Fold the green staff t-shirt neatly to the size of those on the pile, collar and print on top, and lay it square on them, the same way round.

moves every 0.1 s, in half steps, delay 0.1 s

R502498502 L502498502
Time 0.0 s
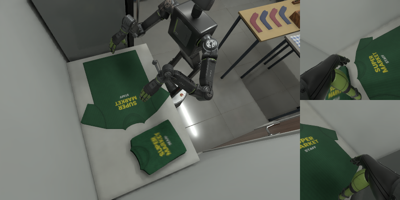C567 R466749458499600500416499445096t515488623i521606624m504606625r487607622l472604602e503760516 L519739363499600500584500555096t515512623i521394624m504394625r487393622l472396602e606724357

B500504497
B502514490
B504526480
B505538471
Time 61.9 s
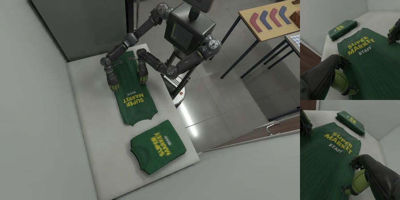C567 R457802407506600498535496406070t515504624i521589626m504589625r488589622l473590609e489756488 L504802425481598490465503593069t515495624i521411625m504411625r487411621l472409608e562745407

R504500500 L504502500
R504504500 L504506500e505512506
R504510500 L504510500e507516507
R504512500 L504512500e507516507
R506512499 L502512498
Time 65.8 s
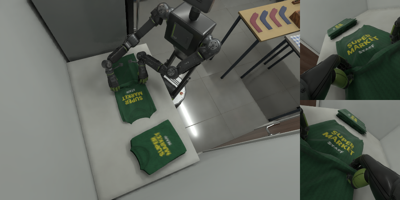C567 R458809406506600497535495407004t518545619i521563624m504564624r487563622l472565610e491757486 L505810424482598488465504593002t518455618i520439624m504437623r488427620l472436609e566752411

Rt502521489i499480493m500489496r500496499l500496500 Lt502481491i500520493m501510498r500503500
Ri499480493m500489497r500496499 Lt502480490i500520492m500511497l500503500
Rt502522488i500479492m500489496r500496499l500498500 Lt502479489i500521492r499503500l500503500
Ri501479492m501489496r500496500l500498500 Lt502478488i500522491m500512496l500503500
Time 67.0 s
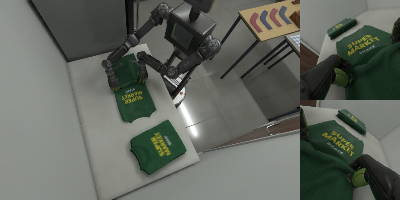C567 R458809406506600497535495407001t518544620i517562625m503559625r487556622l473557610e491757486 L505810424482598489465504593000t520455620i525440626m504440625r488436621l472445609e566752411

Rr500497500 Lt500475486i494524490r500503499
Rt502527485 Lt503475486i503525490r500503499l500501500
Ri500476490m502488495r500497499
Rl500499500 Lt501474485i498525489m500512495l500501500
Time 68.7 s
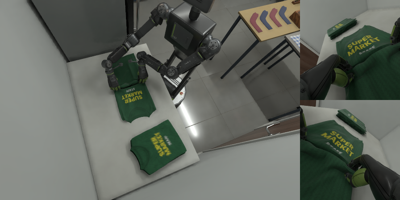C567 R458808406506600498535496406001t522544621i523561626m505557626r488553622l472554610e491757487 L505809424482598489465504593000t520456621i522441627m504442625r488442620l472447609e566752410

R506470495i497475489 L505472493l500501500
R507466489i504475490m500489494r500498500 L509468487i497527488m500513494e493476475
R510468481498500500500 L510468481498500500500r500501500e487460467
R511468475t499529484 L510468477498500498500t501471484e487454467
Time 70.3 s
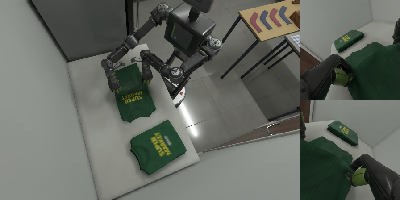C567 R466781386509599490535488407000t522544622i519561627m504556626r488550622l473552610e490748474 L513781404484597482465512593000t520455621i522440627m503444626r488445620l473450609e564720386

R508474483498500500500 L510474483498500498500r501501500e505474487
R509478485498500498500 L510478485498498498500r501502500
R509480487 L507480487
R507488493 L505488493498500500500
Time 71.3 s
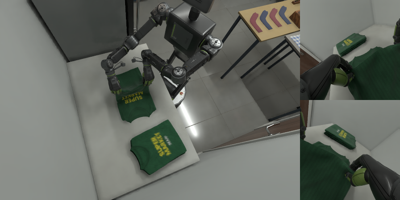C567 R467776382510599489535486407000t522544622i519561627m505556626r488550622l473552610e490745471 L514776400485597480465514593000t520455621i522440627m503444626r488449620l473450609e566716384

L504500500
hold
L502498500
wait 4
R504488496498500500500 L506490495e502486496
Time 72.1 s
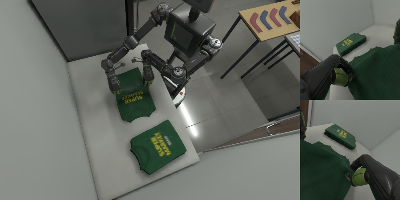C567 R467776382510599489535486407000t522544622i519561627m505556626r488550622l473552610e490745471 L514776400485597480465514593000t520455621i522440627m503444626r488450620l473450609e566716384

R507480491 L507480491498500500500e500476496
R509474491496502500500 L509476489498502498500e505476491
R509474491496502498500 L509476489498502498500e503476494
R507472489 L509472487496500498500e502472496
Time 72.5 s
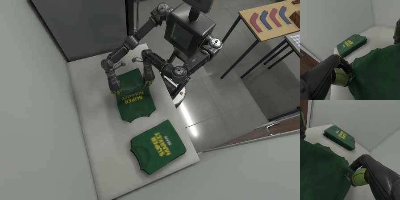C567 R468772380510599487534484407000t522544622i519561627m505556626r488550622l473552610e490744471 L515772398486597479466515593000t520455621i522440627m503444626r488450620l473450609e566710382

R509472489498500498500 L509472485496500498500e503472494
R511466487496500498500 L509468485496500498500e507472491
R511468487496502498500 L510470485496502498500e507472491
R510464485494502501500 L510466483496502498500e507468493
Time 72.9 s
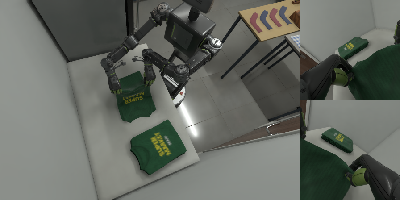C567 R469766377512598484533481408000t522544622i519561627m505556626r488550622l473552610e490741468 L517766394487596476466519592000t520455621i522440627m503444626r488450620l473450609e568704381

R510468485494502499500 L510468483496500498500e509466493
R510464485 L510464485496500498500i497529487e511466493
R510460485496502498500 L512460483496502498500e511468493
R510458485494502499500 L512460481494502499500e513464493
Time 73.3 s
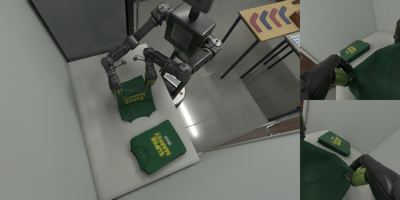C567 R471759374512597481532478408000t522544622i519561627m505556626r488550622l473552610e490739466 L518759390488595473467522592000t520455621i522440627m503444626r488450620l473450609e570696379

R510458483494500499500 L512460481494500499500e510458499
R512460483494500499500 L512460481496500498500m502513493e512448503
R510456483494502499500 L512458481494502497500e515442505
R511454489494504497500 L510454483494502497500e513440511
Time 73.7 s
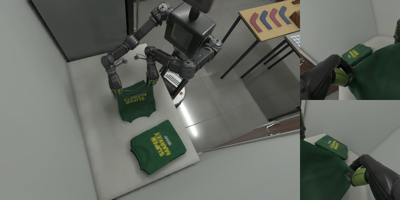C567 R473749369514596476531473409000t522545622i519561627m505556626r488550622l473552610e490736463 L521750385489594468469527591000t520455622i522440627m505444626r488450620l473450609e573685379

R510450495492504497500 L511452487494502497500e514440515
R510450497492504497500 L511450489491504495500e514442517
R508448495492504497500 L509448489491504495500e512444521
R508446495492504497500 L509448487491504495500e516444520
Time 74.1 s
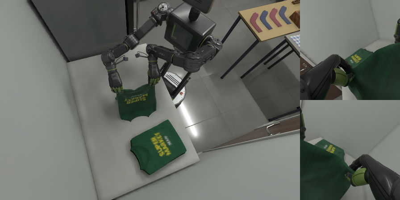C567 R474738367516594470527466410000t522545622i519561627m505556626r488550622l473552610e490733463 L523739382491593463472533590000t520455621i522440627m505444626r488450620l473450609e576672383

R510446495492504497500 L511448487491504495500e518456514
R510446495492504497500 L511448487492502497500e521468506
R510448497492506497500 L511450487494504497500e521474504
R509456505490512497500 L510456485491510495500
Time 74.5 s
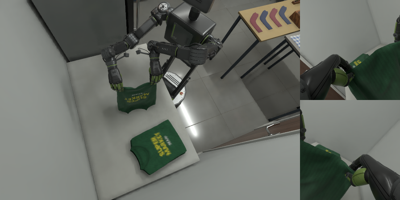C567 R476728366517592464524461411000t522545622i519561627m505556626r488550622l473552610e489731462 L524729379493591459475539589000t520455621i522440627m505444626r488450620l473450609e581663385

R507466513492518497500e490514519 L510462481492514497500
R508472515491520495500e481512530 L510468479492518497500
R508472517491518495500e481510532 L510470479492520497500
R508472517492518497500e488510523 L510472479492520497500
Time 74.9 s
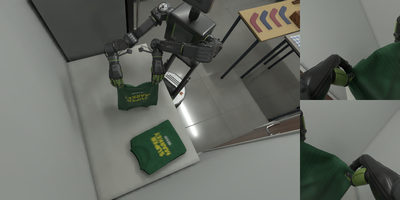C567 R477720368514588455509454412000t522545622i519561627m505556626r488550622l473552610e486734468 L526721374489588454489545588000t520455621i522440627m505444626r488450620l473450609e588658384

R508470515492520497500e494512517 L512472479492520497500
R510470515492520497500e492508517 L512472479492520497500
R510472515494518497500e492504517 L510472479492518497500
R508472515494518497500 L510470479492518497500
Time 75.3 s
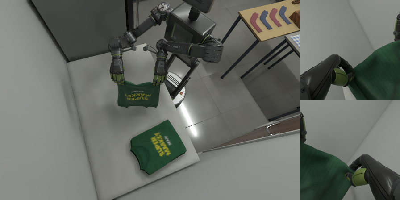C567 R478714371509585448495449414000t522545622i519561627m505556626r488550622l473552610e484736472 L528715368485585450504551586000t521455621i522440627m505444626r488450620l473450609e597655381

R506474516494518497500 L508472479494520497500
R507480513494518499500m500487493 L506480477494520499500e542508476
R511486509494518499500 L502486476494518499500e536514474
R513490505494520501500l500499500 L499492474494518501500e534512478
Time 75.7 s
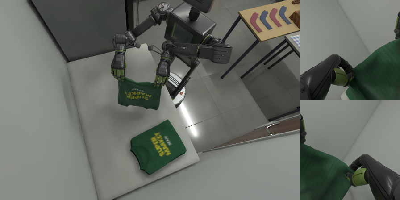C567 R479710374504583444484445418000t522545622i519561627m503555626r488550622l473552610e484739474 L528711364480583449516555582000t521455621i522440627m505444626r488450620l473450609e606655377

R511492505494518501500r500499499 L497492474494518501500
R511494505496518500500 L495492474494518501500
R509494505496518500500m502488494 L496494476496518500500
R509494505496516500500 L496496476496516500500
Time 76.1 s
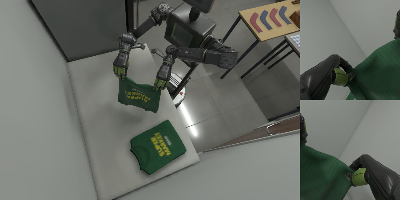C567 R481709374494580441471442424000t522545622i519561627m503555626r487549621l472551610e486741473 L527709357472581449528558576000t521455621i522440627m505444626r488450619l473450609e614657373

R511494505496514500500t499531482 L496494476496516500500
R511496505496516500500 L496494478496516500500
R509494505496516500500 L498494480496516500500e528522481
R509494505496514500500 L498494482496514500500e528528479
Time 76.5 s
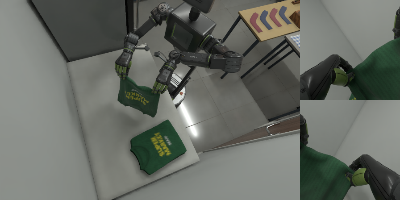C567 R482709375488579439464440429000t522545622i519561627m503555626r487549621l472551610e488743471 L525709352467580450536560571000t521455621i522440627m505444626r488450619l473450609e620661370

R507494505496512500500e498498500 L498494482496514502500e524528479
R507494505496512500500e492494505 L496496482496512500500e523522486
R505492506496512500500 L496494482496512500500e519516490
R505496506496512500500e502498496 L499496486496512500500
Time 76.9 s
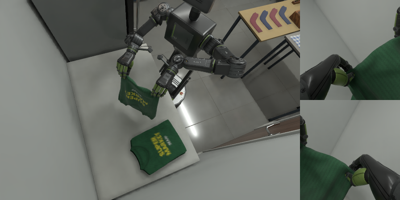C567 R483708375481577439456438435000t522545622i519561627m503555626r487549621l472551610e488743471 L524708347461578451544562565000t521455621i522440627m505444626r488450619l473450609e626665367

R507494505496510500500 L499494486496510500500
R507494505496510500500e502498496 L497496488496510500500
R504496504498510500500 L497496490498510500500e513520489
R502496504e496494500 L500496496
